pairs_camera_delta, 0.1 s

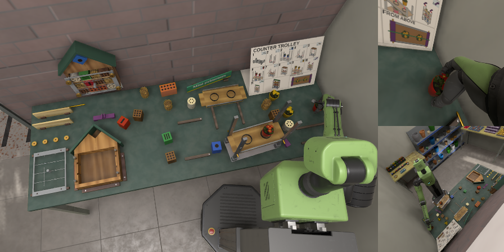R 761 -115 1493, 1 38 92, 56 -77 31, 70, tips 15 4 124, 23 89 126, 6 89 126, -10 40 66. Base. Camera 1381, -1 -38 -92

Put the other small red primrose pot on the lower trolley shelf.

position x=+0 y=+0 z=+0 rotation rx=-0.1 ry=+0.1 rz=+0.1 grip=-9 thumb thumb_x=+0 thumb_y=+5 thumb_z=+0 index index_x=+0 index_y=-4 index_z=+0 middle middle_x=+0 middle_y=-5 middle_z=+0 ring ring_x=+0 ring_y=+0 ring_z=+0 | base forward=+0 left=+0 turn_left=+0.0
